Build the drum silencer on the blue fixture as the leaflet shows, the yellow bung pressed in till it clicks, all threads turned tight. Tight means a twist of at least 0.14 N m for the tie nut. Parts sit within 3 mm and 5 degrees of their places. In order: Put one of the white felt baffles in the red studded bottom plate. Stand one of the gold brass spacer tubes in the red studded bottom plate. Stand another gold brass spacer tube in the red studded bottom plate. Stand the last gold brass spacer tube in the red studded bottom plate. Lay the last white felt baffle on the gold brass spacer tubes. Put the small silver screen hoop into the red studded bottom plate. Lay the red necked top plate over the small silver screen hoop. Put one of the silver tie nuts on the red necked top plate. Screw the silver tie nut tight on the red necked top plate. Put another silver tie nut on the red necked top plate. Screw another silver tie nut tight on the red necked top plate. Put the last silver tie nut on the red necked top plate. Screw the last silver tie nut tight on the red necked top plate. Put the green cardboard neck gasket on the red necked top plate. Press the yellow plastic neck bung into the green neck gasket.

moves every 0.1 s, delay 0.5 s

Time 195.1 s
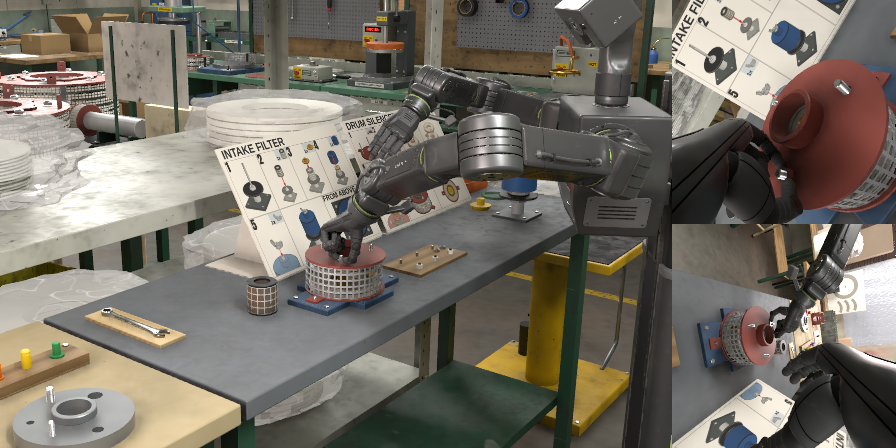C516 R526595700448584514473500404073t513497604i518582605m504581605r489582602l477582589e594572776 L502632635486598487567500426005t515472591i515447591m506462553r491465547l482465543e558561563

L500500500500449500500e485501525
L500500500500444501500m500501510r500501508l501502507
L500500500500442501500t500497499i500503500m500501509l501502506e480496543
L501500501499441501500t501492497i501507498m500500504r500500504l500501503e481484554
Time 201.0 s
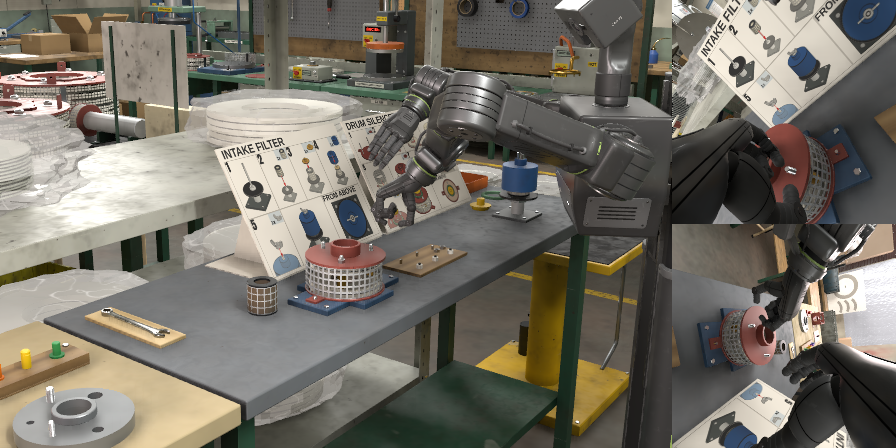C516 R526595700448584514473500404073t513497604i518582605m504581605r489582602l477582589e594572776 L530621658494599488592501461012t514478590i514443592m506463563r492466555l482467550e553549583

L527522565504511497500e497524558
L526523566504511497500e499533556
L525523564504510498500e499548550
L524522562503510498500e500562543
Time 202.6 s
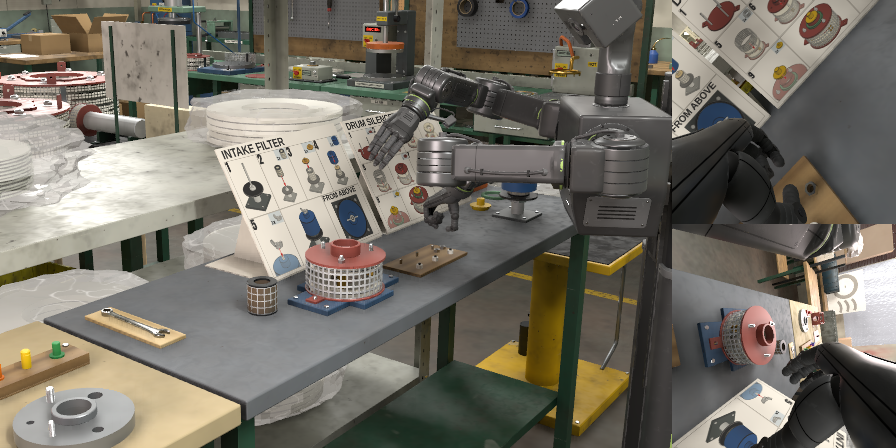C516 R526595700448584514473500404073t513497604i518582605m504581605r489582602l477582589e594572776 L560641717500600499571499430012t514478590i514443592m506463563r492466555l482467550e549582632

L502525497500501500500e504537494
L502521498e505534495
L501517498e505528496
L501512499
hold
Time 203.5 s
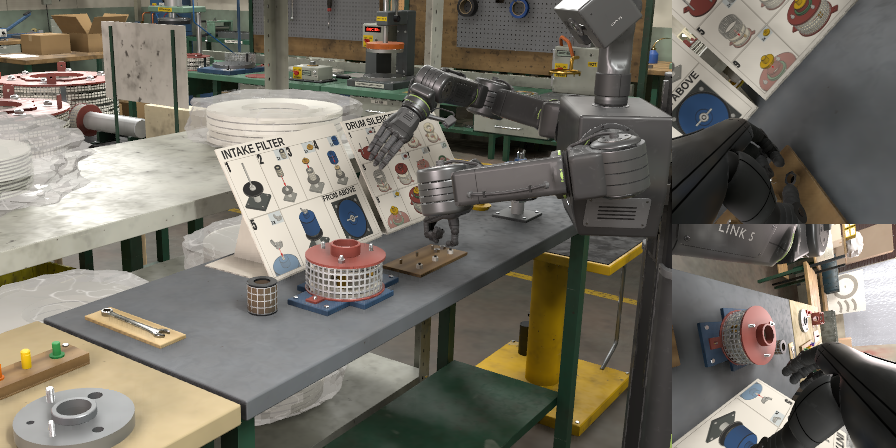C516 R526595700448584514473500404073t513497604i518582605m504581605r489582602l477582589e594572776 L560650717500600500570500429012t514478590i514443592m506463563r492466555l482467550e550595630

hold
Li501505500
Li500505500
Li500505500
Lt499500500i500501500
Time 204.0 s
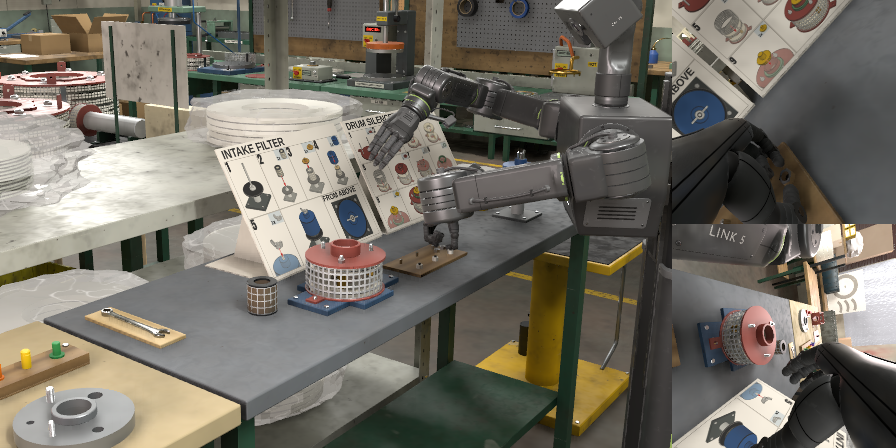C516 R526595700448584514473500404073t513497604i518582605m504581605r489582602l477582589e594572776 L560652717500600500570500429012t515478590i514443592m506463563r492466555l482467550e551598629

Lt499500499i500501499m500500499
Lt500498498i501503498m500500497r500500497l501500498
hold
Lt500496499i500505499m500500497l501500498
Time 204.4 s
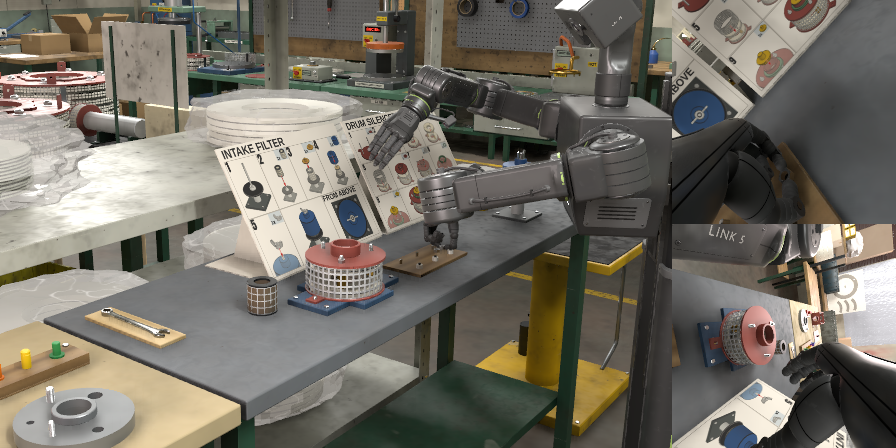C516 R526595700448584514473500404073t513497604i518582605m504581605r489582602l477582589e594572776 L561652717500600500570500429005t515473591i515449592m506463563r492466555l482467550e551598629

Li500504499m500500497r500500498l500500498
Lt500498500i500502499r500500498l500500498
Lm500500498
Lr500499499l500499499
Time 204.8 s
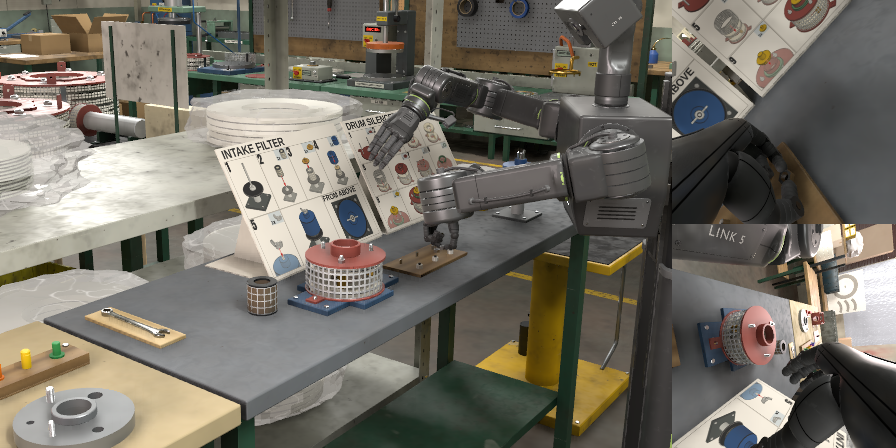C516 R526595700448584514473500404073t513497604i518582605m504581605r489582602l477582589e594572776 L560652717500600500570500429004t515474590i515451591m506463561r492466555l482467550e551598629

hold
L501497499
L501493499e501503500
L501488499e500502498
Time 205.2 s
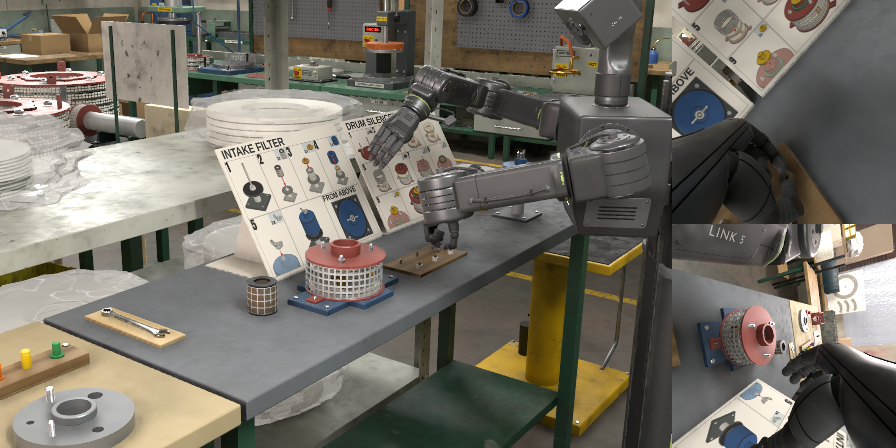C516 R526595700448584514473500404073t513497604i518582605m504581605r489582602l477582589e594572776 L560652717500600500570500429004t515474590i515451592m506463558r492466552l482467547e551598629

L501484499
L497478494500499501500
L492472485500498501500
L484468472500497501500e486474473
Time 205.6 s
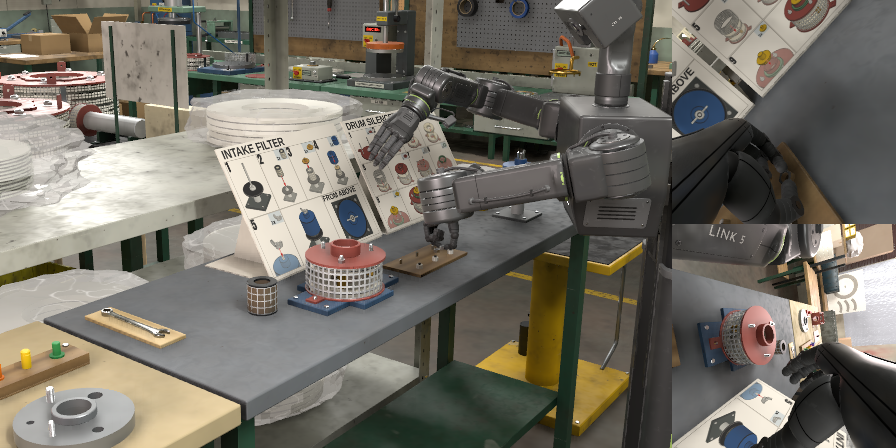C516 R526595700448584514473500404073t513497604i518582605m504581605r489582602l477582589e594572776 L560651717500600500570500429004t515474590i515451592m506463556r492465551l482466546e551598629

L476468457500496500500e482458460
L470470446500494500500e482443451
Re500500500 L467472439500493500500t500497499i500504499e486436444
L465474436500492499500i501504499e493444441
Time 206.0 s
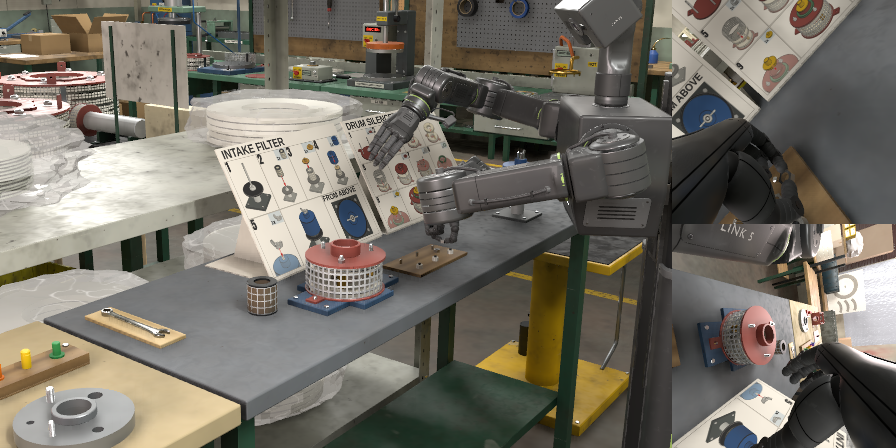C516 R526595700448584514473500404073t513497604i518582605m504581605r489582602l477582589e594572776 L560647717500600500570500429004t515474590i515451592m506463556r492465551l482466546e550597629

L464475436500492499500t501496498i501504498r500500499l500500499e498460435
L462477436500492499500t500495498i501505497m500499499e504473435
L460481436499491500500m500499498r499499498e507483435
L457485437499491500500i501505498l500499499e511489436
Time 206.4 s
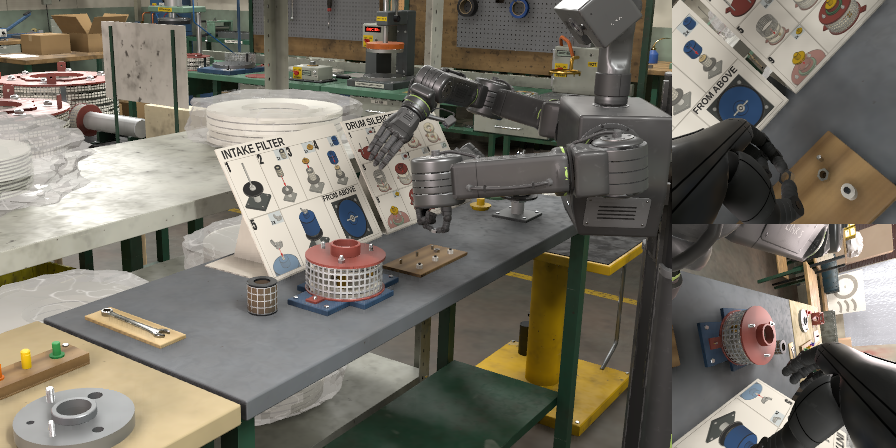C516 R526595700448584514473500404073t513497604i518582605m504581605r489582602l477582589e594572776 L553637705499600500574501432004t515474590i515451592m506463556r492465551l482466546e546587619

L454489439499491500500t500495499e514491440
L453494441499491500500
L453496445500491500500
L458498451500492500500e515507461
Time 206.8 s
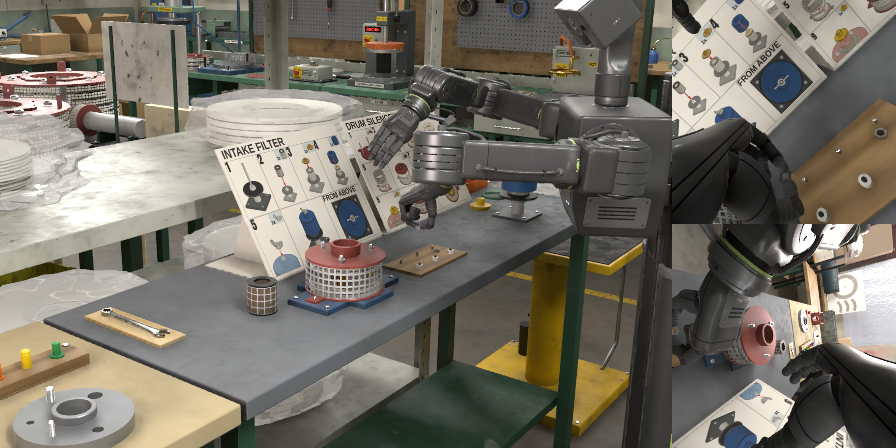C516 R526595700448584514473500404073t513497604i518582605m504581605r489582602l477582589e594572776 L542630686500600501579501438004t515473590i515452592m506463556r492465550l482466545e544573600

L465500460500494500500
L476501472
L486500484
hold
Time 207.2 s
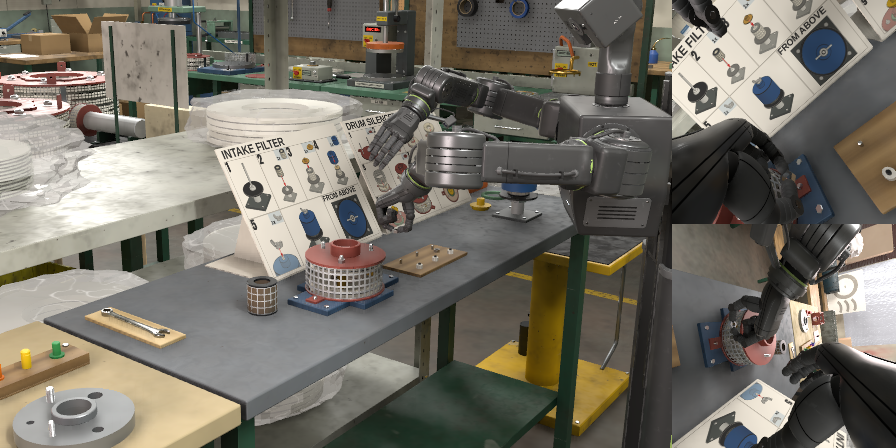C516 R526595700448584514473500404073t513497604i518582605m504581605r489582602l477582589e594572776 L528627667500600500584500446004t515473590i516452592m506462555r491464549l482465544e548570581

Lt500497499i500504498
Lm500501501r500500501l501501501
L501500499500499500500m500501502
Lt501497499r500501502
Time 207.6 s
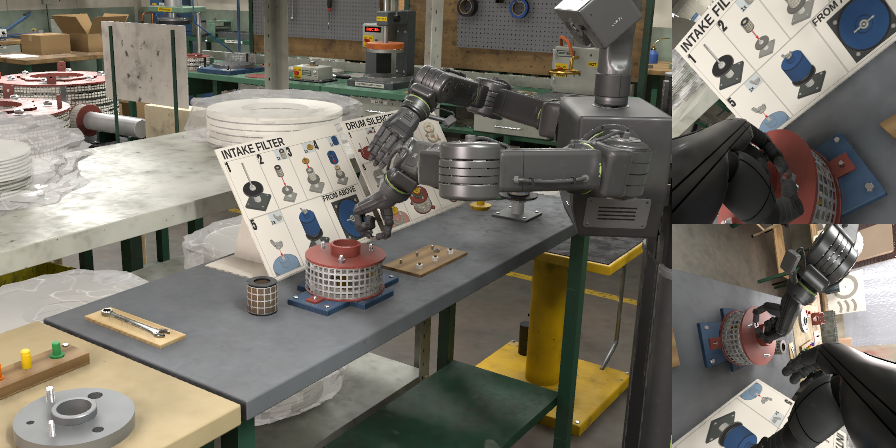C516 R526595700448584514473500404073t513497604i518582605m504581605r489582602l477582589e594572776 L517627656500600500587500451004t515473591i516452592m506462554r491464549l482465544e552572570

hold
hold
L502501500
L502503501
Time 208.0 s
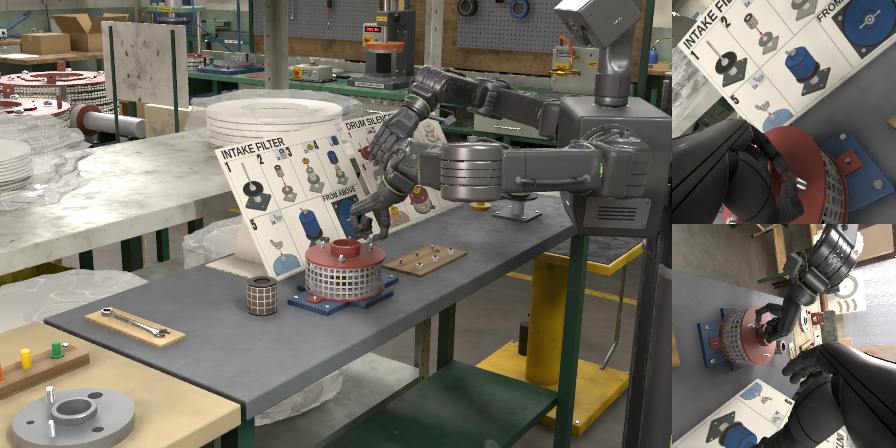C516 R526595700448584514473500404073t513497604i518582605m504581605r489582602l477582589e594572776 L516627655500600500587500452003t515473591i515452592m506463555r491465549l482466545e552572569

L502505501
L502506501
L502505500
hold
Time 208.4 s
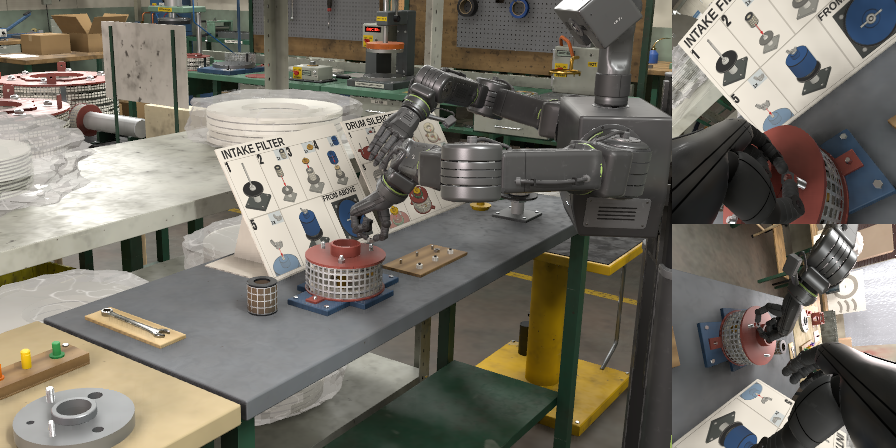C516 R526595700448584514473500404073t513497604i518582605m504581605r489582602l477582589e594572776 L516627655500600500588500452003t516473591i515452592m506463556r491465550l482466545e552572569

hold
L501500500
hold
L501500500
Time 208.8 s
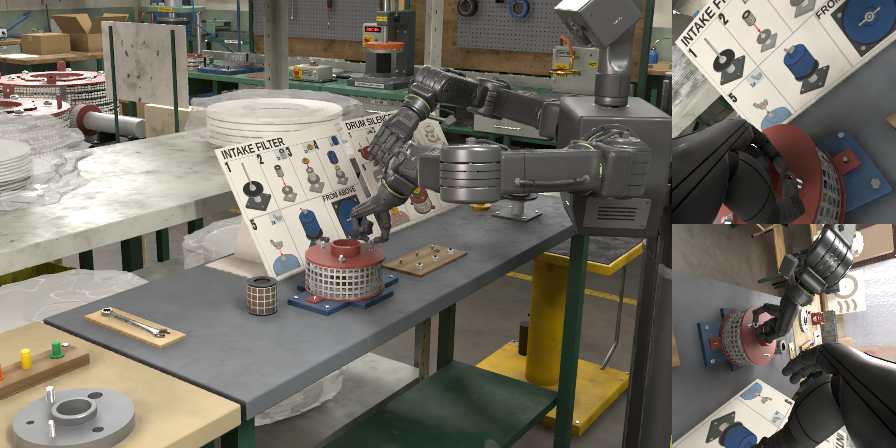C516 R526595700448584514473500404073t513497604i518582605m504581605r489582602l477582589e594572776 L516629655500600500588500452003t516473591i515452592m506463556r491465550l482466545e552573570

hold
hold
hold
hold
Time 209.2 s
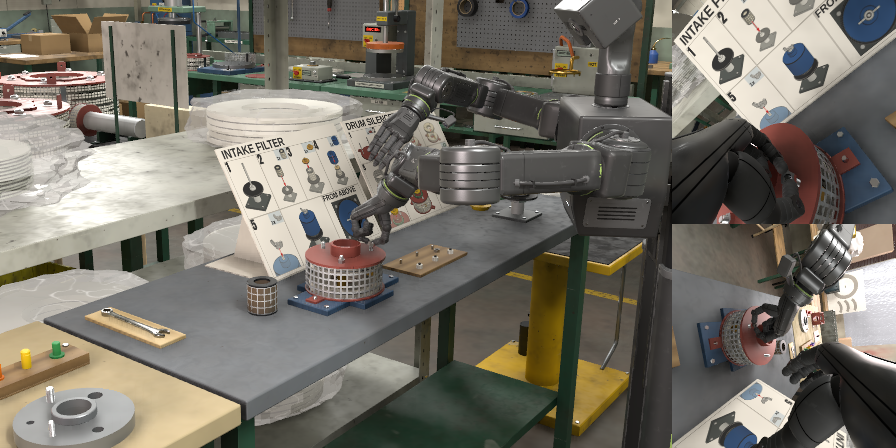C516 R526595700448584514473500404073t513497604i518582605m504581605r489582602l477582589e594572776 L516629655500600500588500452003t516473591i515452592m506463556r491465550l482466545e552573570

hold
L501502500t500496498i501504498
L501504500t500495498r500500499
L502505500m500500499r500499499
L502504500500502500500t500494497i501505497m500499499r500499498l500500499
L502503500500513500500i501506496m500499498
L502503500500526500500t501493497i501507496r500499498l500499498
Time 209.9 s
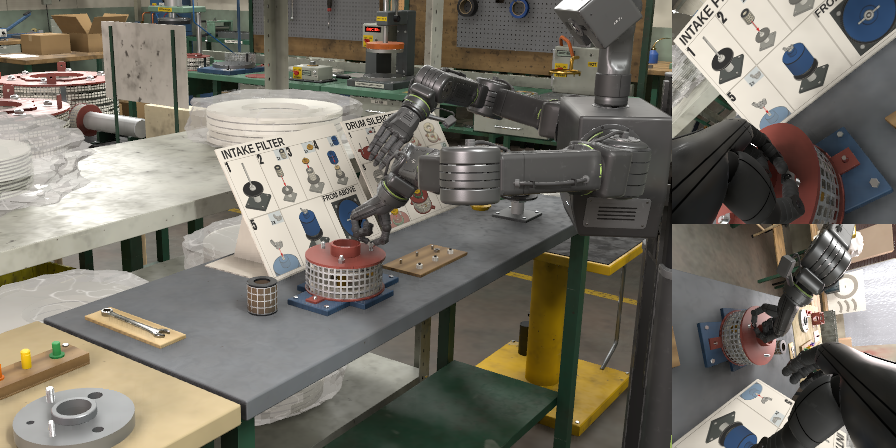C516 R526595700448584514473500404073t513497604i518582605m504581605r489582602l477582589e594572776 L516630655500600500588500452003t516473591i515452592m506463556r491465550l482466545e552573570

L501503500500537500500i501508496m500500498e506497489
L501502500500543501500t501492497i502509496
L501502499500545501500t501491497r500500499
L501502499501545501500
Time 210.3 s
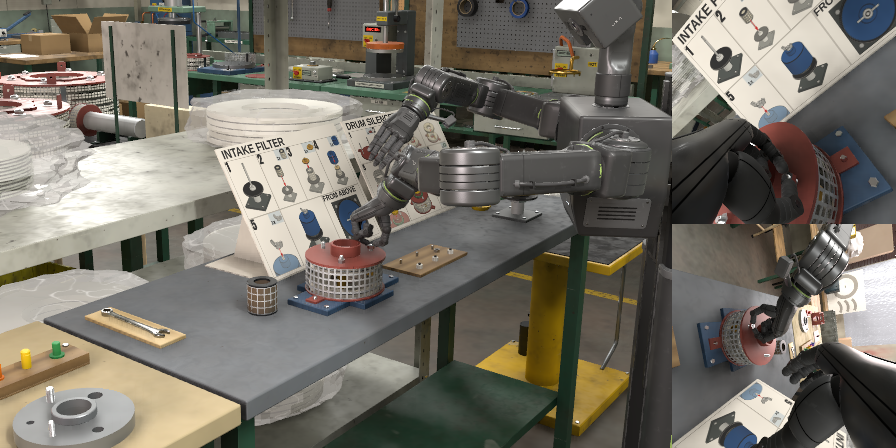C516 R526595700448584514473500404073t513497604i518582605m504581605r489582602l477582589e594572776 L517630655500600500587500451003t515473591i516452592m506463555r491465549l482466545e552574570

L501502499501545500500i501510495
L501502499501545500500
L501502499501545500500
L500502499501544500500
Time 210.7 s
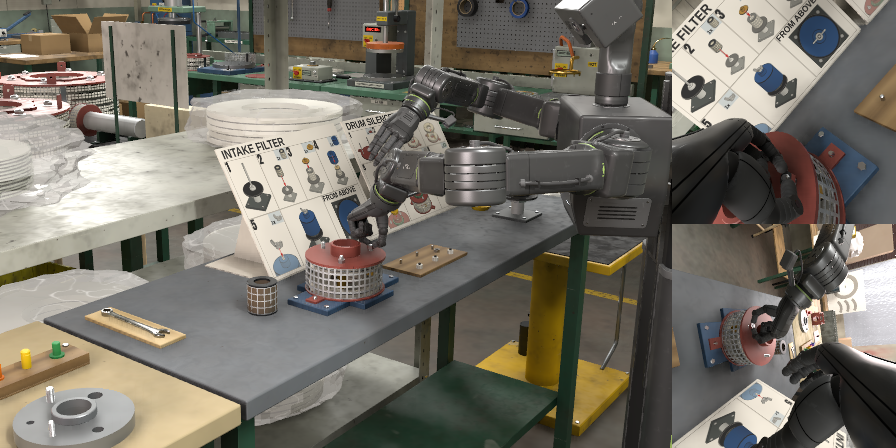C516 R526595700448584514473500404073t513497604i518582605m504581605r489582602l477582589e594572776 L517631655501600499564499423003t515473590i516451592m506463553r491464548l482465543e554573567

L500502499502533500500
hold
L501502499501509500500
hold
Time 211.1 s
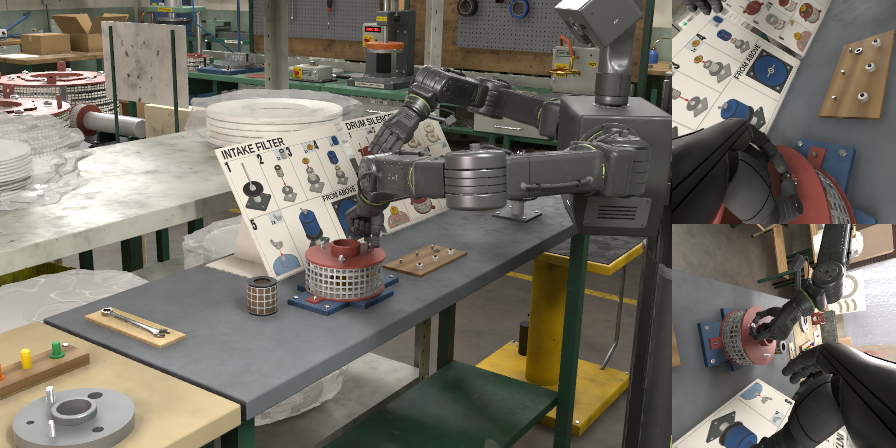C516 R526595700448584514473500404073t513497604i518582605m504581605r489582602l477582589e594572776 L517631655500600499529499404003t515472590i515451592m506463553r492464547l482465543e554575567

hold
hold
Lt501494497i502507496
Lt500498499i500503499
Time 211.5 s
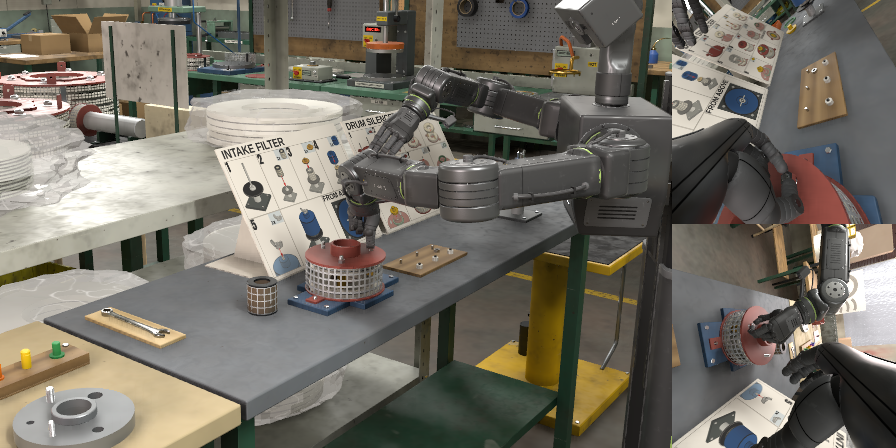C516 R526595700448584514473500404073t513497604i518582605m504581605r489582602l477582589e594572776 L517631655500600500490500400003t515472591i515451592m506463553r492464547l482465543e552580570

Lt500501500i499500500
L500502498t500502500i499498500
L500502498t500502500
Lt500503500i500497500
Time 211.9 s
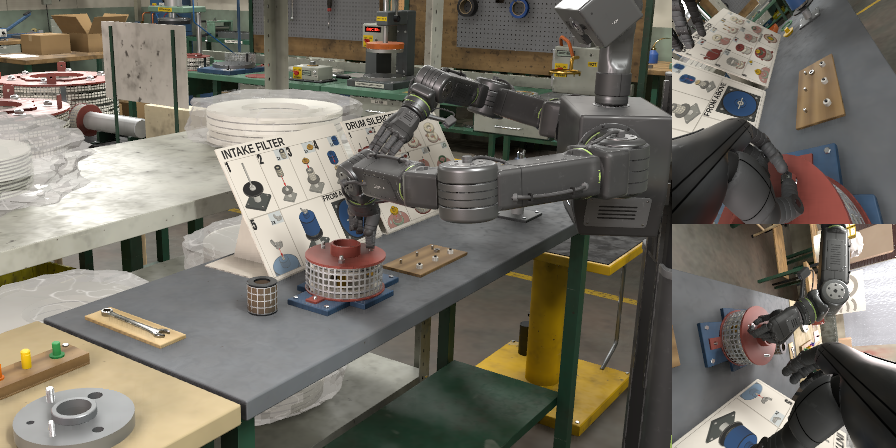C516 R526595700448584514473500404073t513497604i518582605m504581605r489582602l477582589e594572776 L517631655500600500488500401003t515472591i515451592m506463553r492464547l482465543e552580571

Li500497500
Lt500501500
L501499500500497501500i499497500m500500501r500501501l500500501
L500500499499480504500m500501505r500502503l500501503
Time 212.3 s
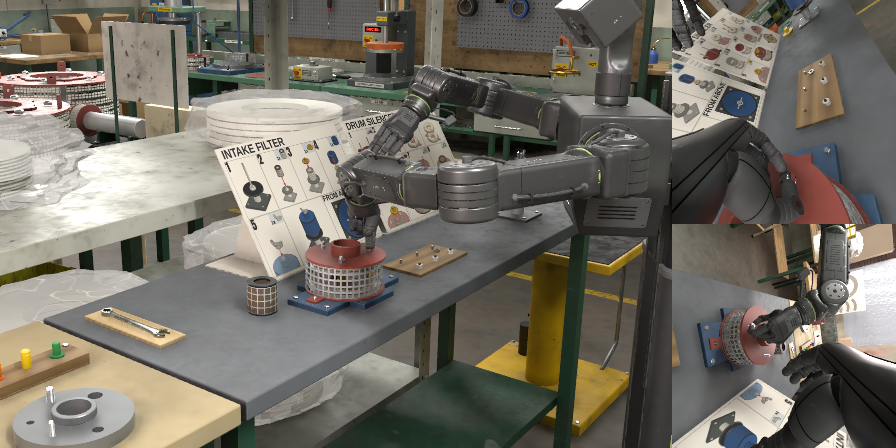C516 R526595700448584514473500404073t513497604i518582605m504581605r489582602l477582589e594572776 L517631655500600500488500401005t515474590i515450592m506463553r492464547l482465543e552580571

L500500498498460507500i500499500m500500505r500501505l500501502e508475485
L502500498498445509500m499500505l501501504
L504498499498439510500t499500500m499500505r500500502l500500503e503479496
L505497501497436510500r500500502e496491508
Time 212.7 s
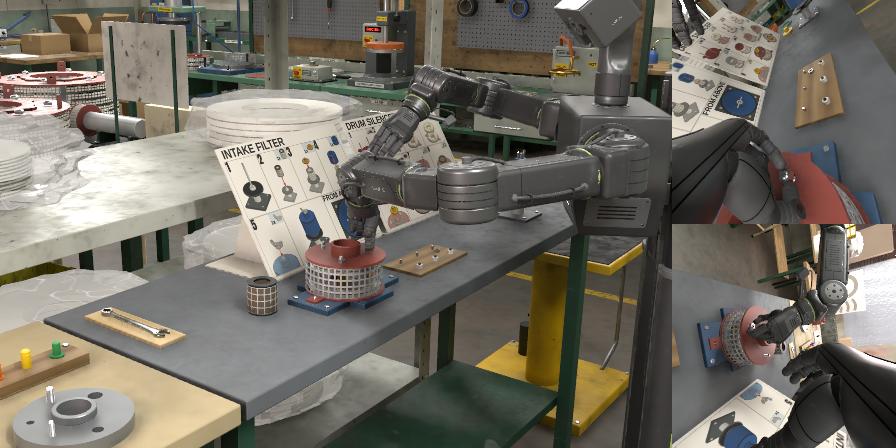C516 R526595700448584514473500404073t513497604i518582605m504581605r489582602l477582589e594572776 L517631655500600500488500401009t515476590i515447592m506463553r492464547l482465543e552580570

L502497502496432511500m500500502l500500501e487496527
L500496503496440510500t500496500r500500503l501501502
L499496502498459508500t501494498i501506497r500500502l501501501
L500497501499490505500t502486494i503514493m500500498r500500499l500500499
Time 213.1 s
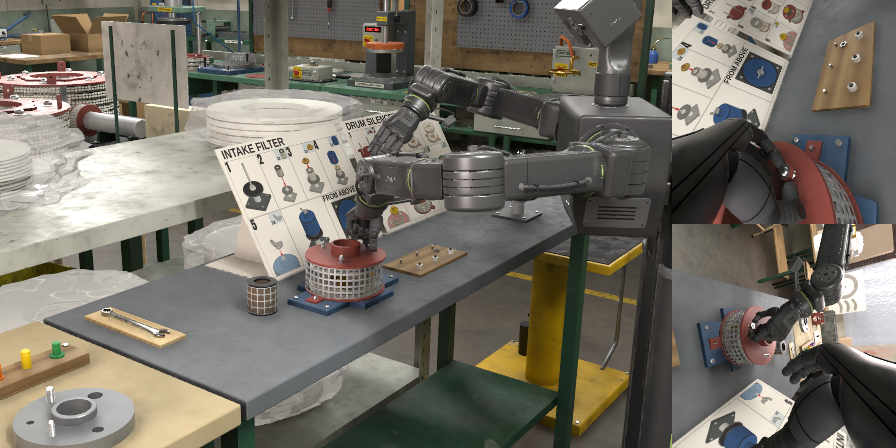C516 R526595700448584514473500404073t513497604i518582605m504581605r489582602l477582589e594572776 L516632654495600496519497402009t515476590i515445592m506463558r492466552l482466546e553575567

L500498499500523503500t500501501i500501501m500500501r500500501l500500501
L501500499499548501500t500499499i499501500m500500501r500500501l500500501
L501500498500563500500t501490494i500510495m500500499r500500499l500500499
L500500498500569500500t502482489i503518488m500500497
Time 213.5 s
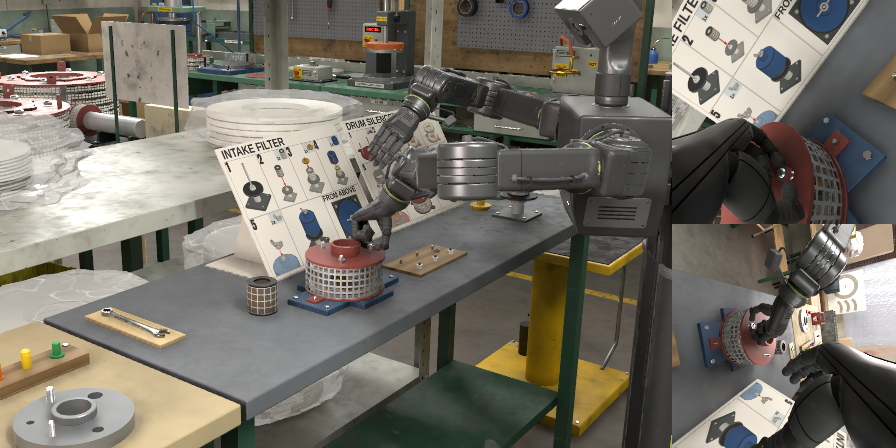C516 R526595700448584514473500404073t513497604i518582605m504581605r489582602l477582589e594572776 L517632654492599485580498440007t514474590i515445592m505463562r492466554l482467549e551572572

L499499499502569500500t502484491i504517489r500500498l501500498
L499498500503557501500t501490495i502512494m500500499e501509497
L499498500503522502500t500498499i500503499m500500501r500500501l500500501
L500499500502485501500t500501500i500499500m500500502
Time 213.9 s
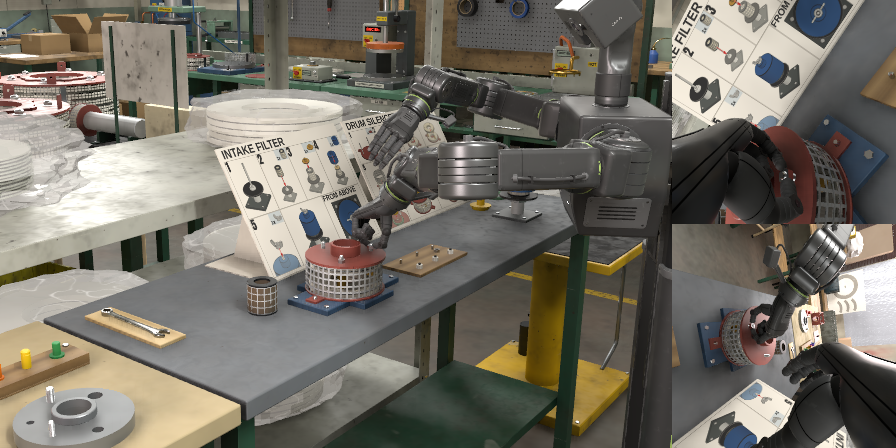C516 R526595700448584514473500404073t513497604i518582605m504581605r489582602l477582589e594572776 L517631654487598486567499426003t515471589i515449591m505463562r492466555l482467550e551572571

L501499499501454501500t500502500i500498500e499494503
L502499500501437500500
L501498501501429501500
L499497501502427503500t500499502i500499501m500500501r500500501l500500501e484501533
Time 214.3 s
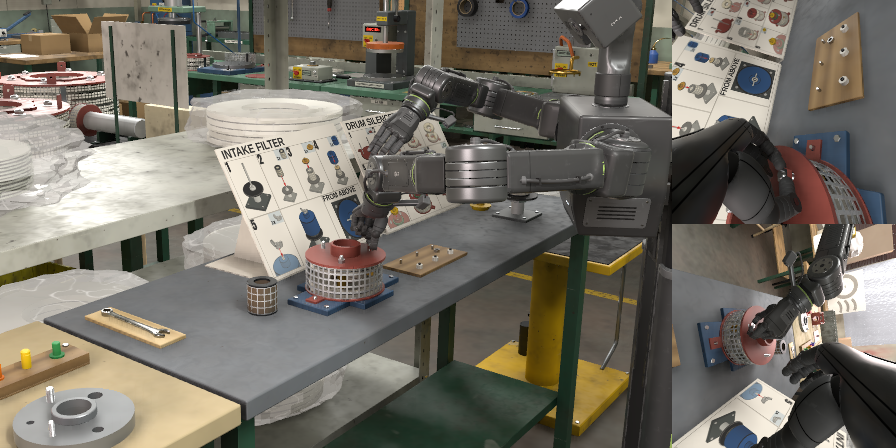C516 R526595700448584514473500404073t513497604i518582605m504581605r489582602l477582589e594572776 L516632655482598497506498400002t515471589i515449591m505463559r492466553l482467548e554572566

L499497501502444503500t500496499i500504499
L499497501501469503500t501489495i502511495m500500498r500500499l501500499
L500498500501505502500t502483490i503516491r500500497l501500498
L500498500500535501500m500500497
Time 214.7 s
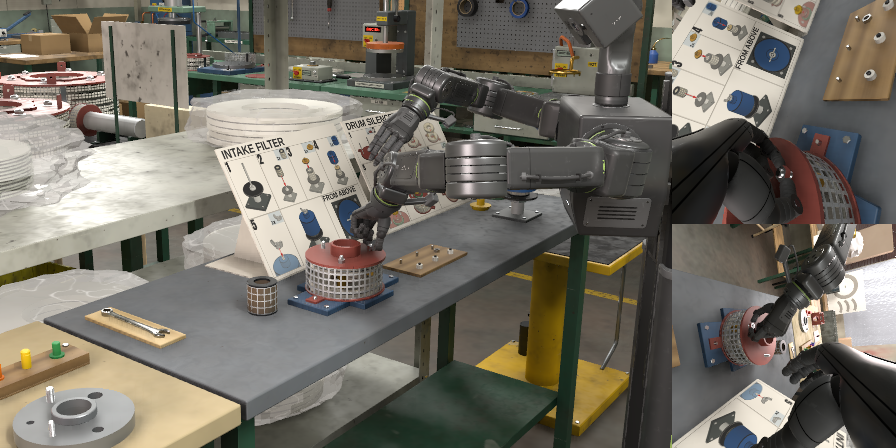C516 R526595700448584514473500404073t513497604i518582605m504581605r489582602l477582589e594572776 L517632654485598489545497411005t515472589i515446591m505463561r492466554l482467549e554571567

L501499499500556500500t503483490i502513493m500500497r500500498l500500498e513494475
L501499499500566500500t503485492i502511494r500500498l500500498
L500499499501568500500t502487493i501510495m500500497r500500498
L500498500502567501500t503489494i500509495r500500498l500499498
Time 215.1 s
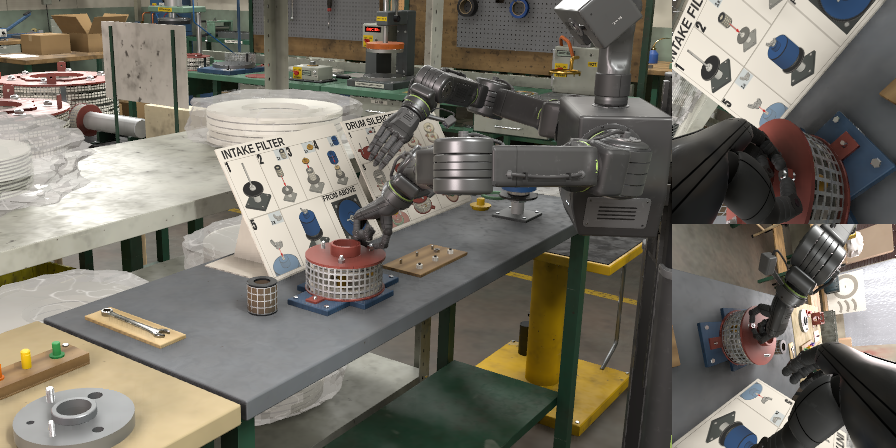C516 R526595700448584514473500404073t513497604i518582605m504581605r489582602l477582589e594572776 L517632654491598484585500447002t514471590i516449590m505463561r492466554l482467549e550571575

Lt502495498i500506498m500500499r500500499l500500499
L499498501503510502500t500501500i501501500m500500502r500500501l500500501
L501499500502475501500i501500500m500500502e500492502
L502499500500449500500t500502500i501498500e498496504
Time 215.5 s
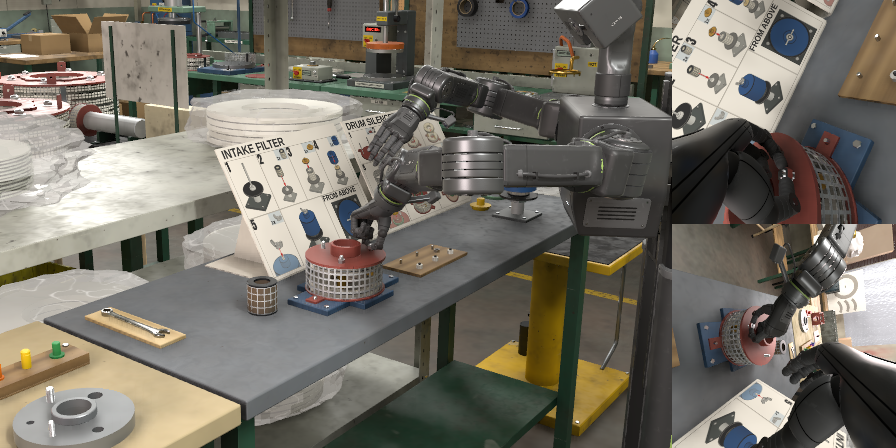C516 R525595700448584514473500404073t513497604i518582605m504581605r489582602l477582589e594572776 L516632654485598489546497411001t513470590i518449591m505463557r492466551l482467546e553570569

L502499501501435500500t500502500i501498500
L500498501501428501500t500502500e487506525
L499497501502430503500t501500500i498500500m500500505r500500504l500501504e484500534
L499496501502449504500t501494498i498505498m500500504r500500503l500501503
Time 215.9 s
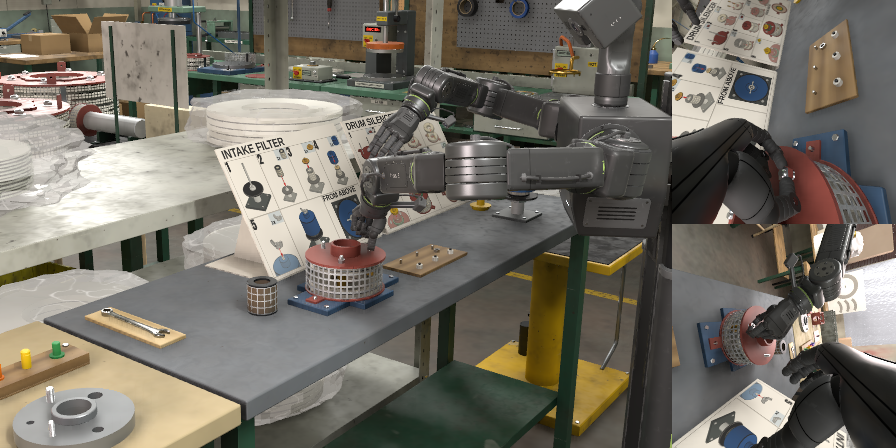C516 R526595700448584514473500404073t513497604i518582605m504581605r489582602l477582589e594572776 L516632655481598498504499400002t514470590i517448591m505463556r492466550l482467545e554571567

L500496501501476503500t502487494i500512494m500500501r500499500l501500500
L500498500501511502500t503482490i503517491m500500497r500500498
L500499500500539500500t503481489r500500498e510495480
L501499499500558500500t503482489i503513492m500500497r500500498l500500498
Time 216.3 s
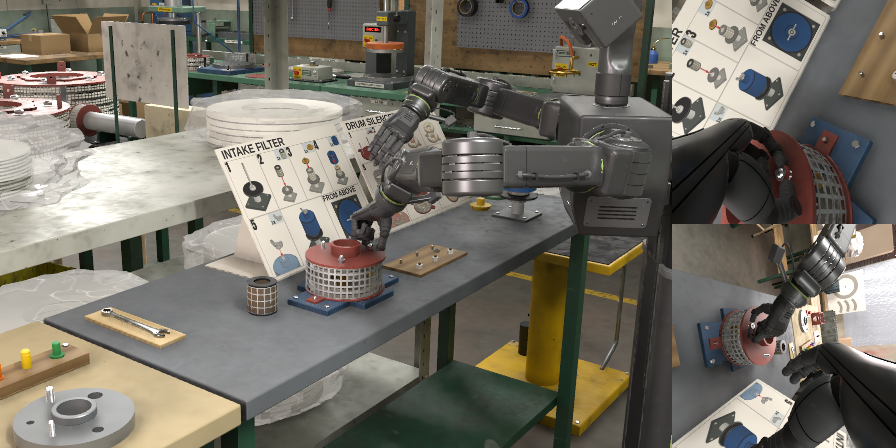C516 R526595700448584514473500404073t513497604i518582605m504581605r489582602l477582589e594572776 L517632654488598486565497424006t514473590i517446591m505463558r492466551l482467547e553570569

L501499499500565500500t502485492i502511494m500500497r500500498
L500499499501566500500t502488493i502510495r500500498l500500498
L499498500502564501500t503490495i502509496m500500497r500500498l500499498
Lt501495498i501505498m500500499r500500499l500500499
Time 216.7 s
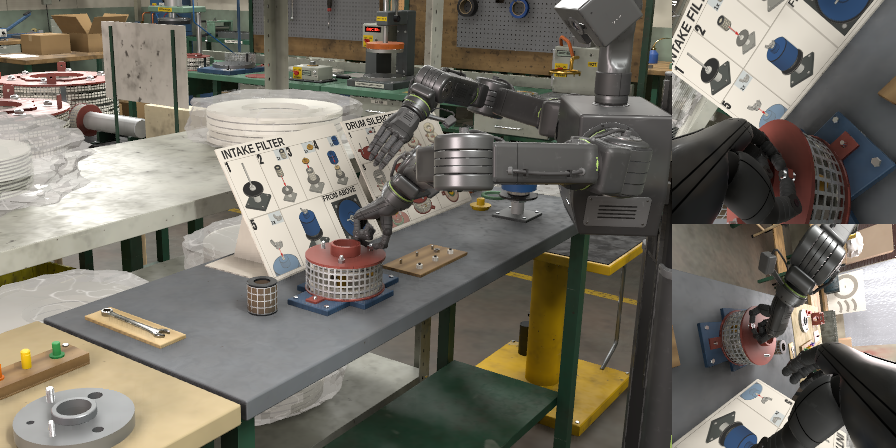C516 R526595700448584514473500404073t513497604i518582605m504581605r489582602l477582589e594572776 L517632654489598485581500441002t514471590i515449590m505464559r492466552l483467548e550570575

L499498501503509502500t499500500i500501500m500500501r500500501l500500501
L501499500502474501500t499501500i499499500m500500502e500490503
L502499500500450500500t500502500i500498500
L502499501501437500500t500502500i500498500
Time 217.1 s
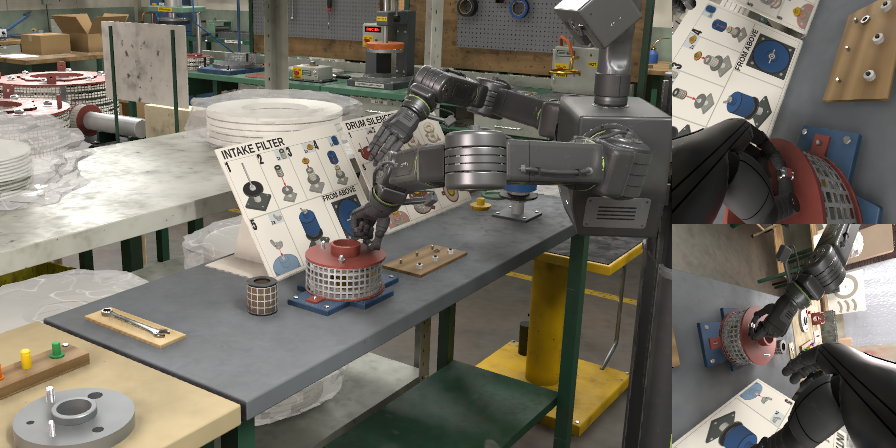C516 R525595700448584514473500404073t513497604i518582605m504581605r489582602l477582589e594572776 L517632654484598492528497404001t513470590i515448591m505464556r492466550l482467546e554567568

L501498501501430501500
L500497502502430503500t501500500m500500506r500500505l500501504e485502531
L499496501502447503500t502495498i501505498m500500505r500500504l500500503
L500497501501473503500t502488494i502511495m500500501r499500501l500500501
